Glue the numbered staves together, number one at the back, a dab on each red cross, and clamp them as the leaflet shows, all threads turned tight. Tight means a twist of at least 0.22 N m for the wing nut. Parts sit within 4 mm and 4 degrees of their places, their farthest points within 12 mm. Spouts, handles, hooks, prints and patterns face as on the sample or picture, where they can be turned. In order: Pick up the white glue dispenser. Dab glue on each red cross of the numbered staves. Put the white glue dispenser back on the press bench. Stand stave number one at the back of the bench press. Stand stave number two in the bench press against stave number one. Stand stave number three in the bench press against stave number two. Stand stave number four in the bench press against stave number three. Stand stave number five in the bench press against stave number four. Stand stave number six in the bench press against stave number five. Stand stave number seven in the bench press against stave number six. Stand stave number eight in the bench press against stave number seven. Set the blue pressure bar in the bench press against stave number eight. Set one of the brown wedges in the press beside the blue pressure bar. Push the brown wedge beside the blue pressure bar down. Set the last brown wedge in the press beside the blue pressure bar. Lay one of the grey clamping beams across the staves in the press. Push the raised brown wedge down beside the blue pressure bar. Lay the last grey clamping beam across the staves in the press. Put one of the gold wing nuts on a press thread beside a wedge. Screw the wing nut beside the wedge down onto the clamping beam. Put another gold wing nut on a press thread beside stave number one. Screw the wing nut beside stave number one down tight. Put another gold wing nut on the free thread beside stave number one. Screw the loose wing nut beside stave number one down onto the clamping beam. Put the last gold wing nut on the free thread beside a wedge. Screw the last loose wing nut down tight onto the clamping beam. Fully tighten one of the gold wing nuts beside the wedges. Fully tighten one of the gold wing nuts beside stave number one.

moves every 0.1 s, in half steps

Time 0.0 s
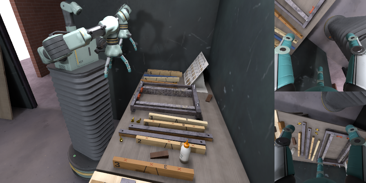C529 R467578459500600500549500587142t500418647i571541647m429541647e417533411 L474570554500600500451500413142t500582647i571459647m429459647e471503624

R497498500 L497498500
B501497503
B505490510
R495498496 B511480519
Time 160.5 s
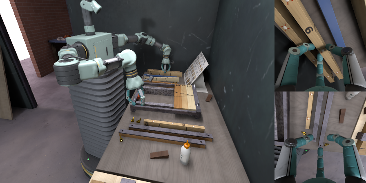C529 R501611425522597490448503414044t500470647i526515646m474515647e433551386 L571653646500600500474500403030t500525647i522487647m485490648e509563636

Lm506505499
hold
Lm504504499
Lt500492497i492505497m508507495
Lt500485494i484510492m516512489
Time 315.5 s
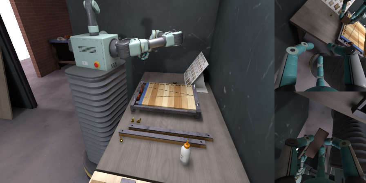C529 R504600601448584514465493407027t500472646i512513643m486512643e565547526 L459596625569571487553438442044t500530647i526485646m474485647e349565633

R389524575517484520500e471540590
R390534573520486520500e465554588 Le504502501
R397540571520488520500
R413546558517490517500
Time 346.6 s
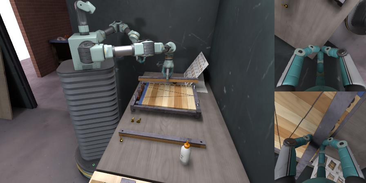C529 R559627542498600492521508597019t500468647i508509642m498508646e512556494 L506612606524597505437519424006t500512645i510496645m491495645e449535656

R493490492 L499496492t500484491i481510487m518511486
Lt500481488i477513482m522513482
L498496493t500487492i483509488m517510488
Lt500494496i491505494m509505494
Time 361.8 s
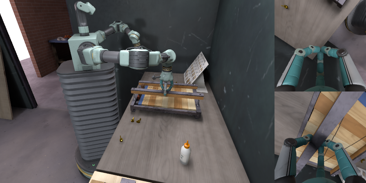C529 R545626479499600499521501598019t500469647i501508645m490508642e500552427 L506612604524597505437519425000t500509643i507498643m494497643e450536655

R497498500 Lt500481488i478512482m522513482
R497494500 Lt500487493i484509488m516509488
Lt500494496i491504494m509505494
Rt499529486i490473484m515489489 Lt500501500i499500500m501501500
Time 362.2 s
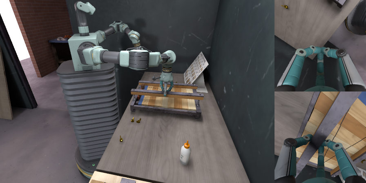C529 R545627479499600499521501598019t500469647i502508646m491508642e500553427 L507612604524597505437519424000t500508643i507498642m495498642e450536655

R496490502 Lt500505502i505497503m495498503
hold
Rt499530486i490473485m514489490 Lt500502501m497498501
Lt500491496i490505494m510505494
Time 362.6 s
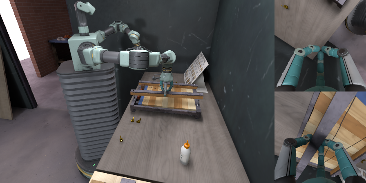C529 R545627479499600500521501598018t500468647i503507646m493508641e500553427 L507612604524597505437519425006t500512645i510496645m491496644e450536655

Lt500483491i479511485m520511485
R496488505t499530486m511489490 Lt500481489i477512482m522512482
Lt500489493i485508489m514508489
Lt500496498i493503496m507504496
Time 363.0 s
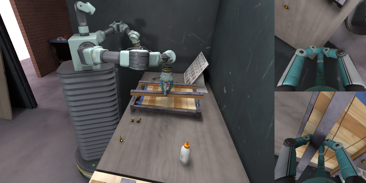C529 R545627480499600500521501598018t500468647i504507646m493508641e500552427 L507612604524597505437519425000t500508643i506498642m495497642e450536655

Lt500503501i501499501m498500501
Rt499530486i489474485m510488491 Lt500505502i504497502m495498502
Li504498502m496498502
R496492502 Lt500499499i499500499m501501499
R498496503499504502500 Lt500489495i487507492m513507492
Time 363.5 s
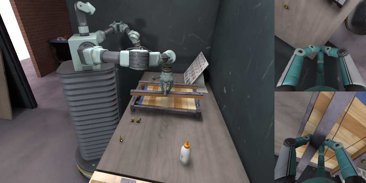C529 R545627480499600500521501598018t500468647i504507646m493508641e500552427 L507612604524597505437519425005t500512645i510496644m491496644e450536655

R499500504498506503500t499530486i489475486m510487491 Lt500481489i477512483m523513483
R499502504498506503500 Lt500485491i481510486m519510486
R498502503499504502500 Lt500492496i490506493m511506493
R496500502499502502500t499530486m509486491 Lt500499500i498501499m503502499
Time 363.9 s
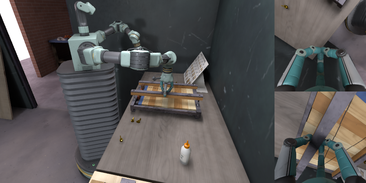C529 R545629480497600499525502597018t500468647i504507647m493508641e501554429 L507612604524597505437519425000t500508643i506498642m495498642e450536655

R497500500 Lt500504502i505497503m496498503
R497504500 Lt500504501m496498502
R497504500
R496500502 Lt500494497i492504495m507504495
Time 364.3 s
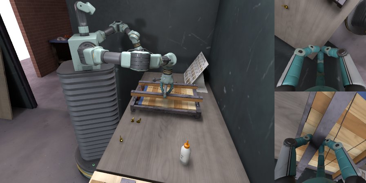C529 R545631480497600499525502597018t500468647i504507647m493508641e501555429 L507612604524597505437519425006t500512645i510496645m491496645e450536655

Rt499530485i490476486m509485490 Lt500485492i481510487m518510487
Lt500481489i477513482m523513482
Lt500488493i485508489m515508489
Ri490477487m508485490 Lt500495498i493503496m507504496
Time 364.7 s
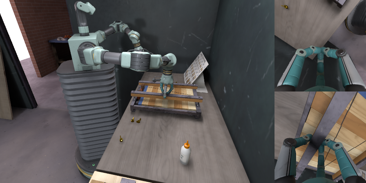C529 R545632480497600499525502597018t500468647i504507646m493508641e501555429 L507612604524597505437519425000t500508643i506498642m495498642e450536655

R497500500 Lt500502501i502499501m499500501
R497512500500500500500 Lt500504501i505497502m496498502
R496524502 Lt500504501i504498502
R496526502i491477488m508484490 Lt500499499i499500499m501501499
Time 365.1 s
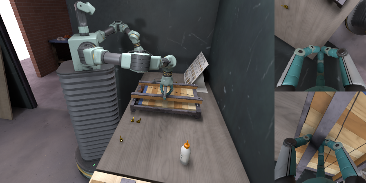C529 R545635480497600499525501597018t500468647i503507646m493508641e501557429 L507612604524597505437519425005t500512644i510496644m492496644e450536655

R496520502 Lt500489495i486507492m513507492
R497512500 Lt500481489i477513483m522513483
Lt500485491i481510486m519511485
R496494499 Lt500492495i490506493m511506492
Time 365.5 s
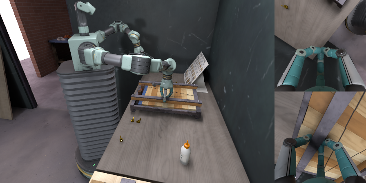C529 R545639480497600499525501597018t500468647i503507646m493508641e502560430 L507612604524597505437519425000t500508643i506498642m495498642e450536655

Ri492478488m507483490 Lt500499499i498501499m503501498
Lt500505502i505497503m496497502
hold
R496496502t500518494i495488495m505491495
Rt500502500i500499500m500499500 Lt500493497i492504496m508504496
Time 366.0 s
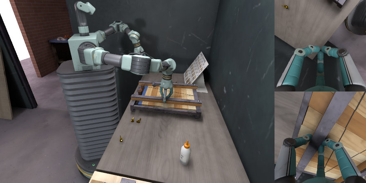C529 R545640480497600499525501597018t500467647i503507646m493508641e502560430 L507612604524597505437519425006t500512645i510496645m491496644e450536655

R496496502500500500500t500499500i501501500m499501500 Lt500484491i481510487m518510487
Rt500498500i503501500m498501500 Lt500481488i477513482m523513482
R497498500t500498499i503501499m497502500 Lt500489493i485508489m515508489
Rt500495499i510504500m490505502 Lt500496498i493504496m507504496
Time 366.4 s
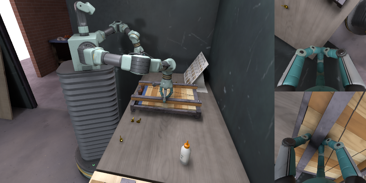C529 R545639481497600500525501597024t500464647i506508646m490509641e502560430 L506612604524597505437519424000t500508643i506498642m495498642e450536655

Rt500489499i522510500m483508504 Lt500502501i501499501m499499501
Rt500492500i523510501m483507504 Lt500504502i504497502m496498502
Rt500499500i517507500m487505503 Lm496498502
Rt500505500 Lt500499499i499500499m501501499
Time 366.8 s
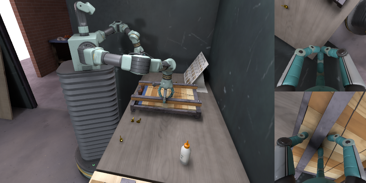C529 R545639481497600499525501597057t500455647i528518647m473517646e502560430 L506612604524597505437519424004t500511645i509496644m492496644e450536655

R497490500t500507500m496501501 Lt500489495i487507492m513507492
R497476500t500507500i502500500 Lt500482489i478513483m522512483
R497460500 Lt500485491i481511485m519510485
R498444499 Lt500492496i490506493m511506493
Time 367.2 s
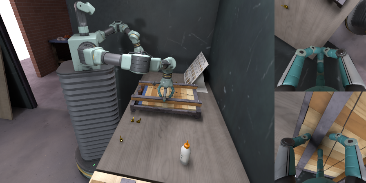C529 R545636481497600499525501597056t500463647i531518647m470518647e501558430 L506612604524597505437519424000t500507643i506498642m495498642e450536655

R498446499 Lt500499499i498501498m503502498
R497464500 Lt500505502i505497502m495498502
Lm496498502
R497496500
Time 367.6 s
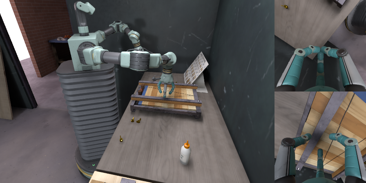C529 R545629481497600499525501597056t500464647i531518647m470518647e501555429 L506612604524597505437519425004t500511644i509496643m492496644e450536655

Lt500494497i492504496m508504496
Lt500484492i481510488m518510487
Lt500481489i477513483m523513482
R498498499 Lt500488493i486508490m515508489
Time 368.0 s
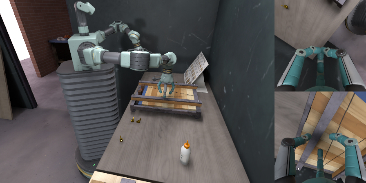C529 R545629481497600499525501597056t500464647i531518647m470518647e501555429 L506612604524597505437519424000t500508643i506498642m495498642e450536655

Lt500496497i494504496m507504495
R498498499 Lt500502501i502499501m499500501
Lt500504502i505497503m496498503
Lm496498502
Lt500499499i499500499m501501499
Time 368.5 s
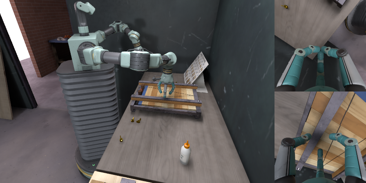C529 R545630480497600499525501597056t500464647i531518647m470518647e501555429 L506612604524597505437519424005t500511645i510496644m492496644e450536655

R492498497501498498500t500504500i497498500m503498500 Lt500493496i491505494m508505494
R463498476501480498500t500512500i490494500m510494500 Lt500504500i500499499m499499499
R428500453501460498500t500512500i490494500m510494500 Lt500529505i524485506m475485506
R403504437501446498500t500504499i495497499m505497499 Lt500543504i542475505m458475505
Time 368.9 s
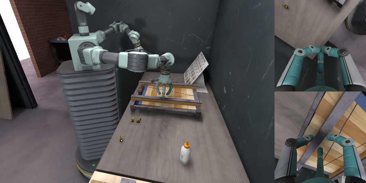C529 R539630476498600500513501599038t500474647i524514647m476513647e497554423 L507612605524597505437519424014t500518646i512494644m488494644e450536655

R395508433501442498500t500517493i479488490m521488490 Lt500541501i539477502m460477502
R397516435501440498500t500503499i497498499m504498499e430500427 Lm475485498
R401526435500440500500t500515494i483490491m517490491
R403538439500442500500t500493504i507504505m492505505
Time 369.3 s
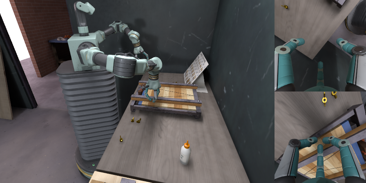C529 R520633464499600500474500597014t500484643i513507642m488507643e483555407 L506612604524597505437519424099t500558647i550472647m450472647e450536655

R406548442500442500500t500493503i507504504m492505504 Lt500500499i501499500m500499500
R411560445501442498500 Lt500499500
R421568449501442498500
R435568460500450500500
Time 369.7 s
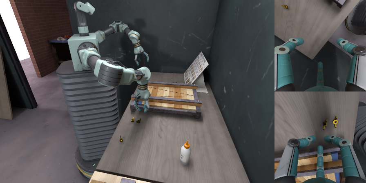C529 R504644453500600500440500580029t500477646i519511646m481511646e469560397 L506612604524597505437519424100t500558646i551471646m450471647e450536655

R452560470500458500500
R472538484500474500500
R488516493
hold
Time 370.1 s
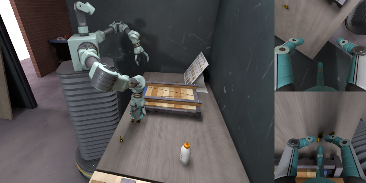C529 R498653449500600501425500567030t500477646i519511646m481511646e465562395 L506612604524597505437519424100t500558647i551471646m450471647e450536655

hold
R497496500
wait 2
L498498503
hold
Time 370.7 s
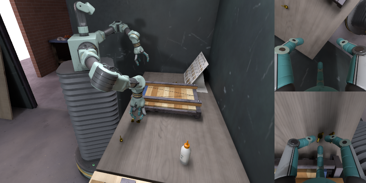C529 R498653449500600500426500567030t500477646i519511646m481511646e464562395 L506612604524597505437519425100t500558647i551471646m450471647e450536655

hold
hold
R498518503
R499538504
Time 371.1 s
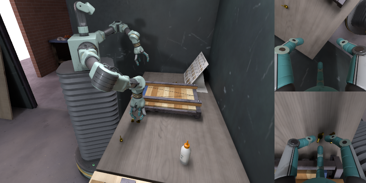C529 R498655449500600500426500567030t500477646i519511646m481511646e465562395 L506612605524597505437519425100t500558647i551471646m450471647e450536655

R500550503e535510520
R499544502e527512517
R499526502e519506511
L496498502
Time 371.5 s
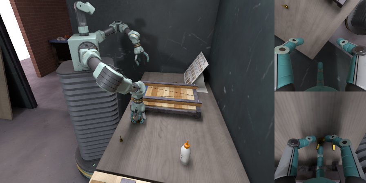C529 R498662449500600500426500567029t500477646i519511646m481512646e469564398 L507612605524597505437519424100t500558647i551471646m450471647e450536655

hold
hold
hold
Rt500504500i496498500m504498500
hold
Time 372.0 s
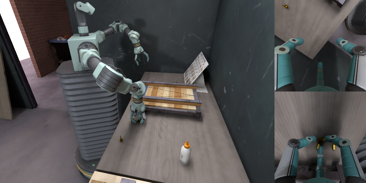C529 R498662449500600500426500567026t500479646i518510646m482511646e469564398 L506612605524597505437519424100t500558647i551471646m450471647e450536655

Rt500505500m504497500
Rt500504500i496498500m504497500
Rt500504500i496498500m504497500
Rt500504500i496498500m504498500
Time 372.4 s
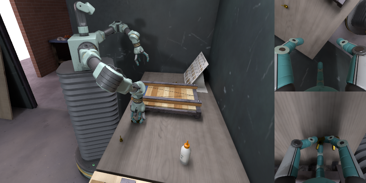C529 R498662449500600500426500567017t500483647i514509647m486508647e469564398 L506612605524597505437519424100t500558647i551471646m450471647e450536655

Rt500499500i496497500m504497500
R497500500t500499500i496497500m500499500
Rt500503499i497498499m503498499
Rt500510496i492496495m508496495
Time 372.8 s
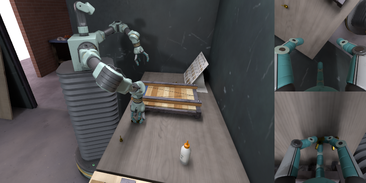C529 R498662449500600500426500567015t500483647i513507647m487507647e469564398 L506612605524597505437519424100t500558647i551471646m450471647e450536655

Rt500514494i487492492m515492492
Rt500515493i485490490m516491490
R499492502t500513494 L518498506
R497482500 L551496515
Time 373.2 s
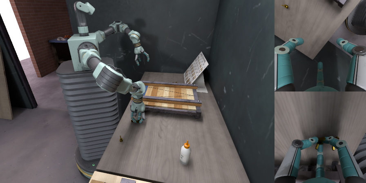C529 R498662449500600500426500567012t500485646i512508646m489506646e469564398 L508612605524597505437519424100t500558647i551471646m450471647e450536655

R499462502t500511495i487491492m512493493 L582496523
R499442502t500509496i490492494m509495495 L596496525
R511420508498496499500 L590496523501500498500
R528400523500490500500 L575496520
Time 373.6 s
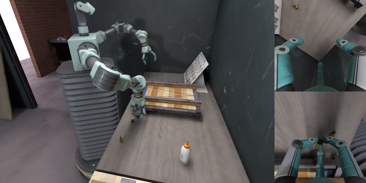C529 R500651450501600500425500566012t500485646i512508646m489506646e466562396 L526612610523597505437519424100t500558647i551471646m450471647e457537650

R543388543500486500500t500510495i489492493m511494494 L549496514
R543388566500484500500t500511494i487491492m512494493 L523498509
R539398585500484500500t500513494i486490491m514493492e577454551
R530410601500484500500i485489491e589448568
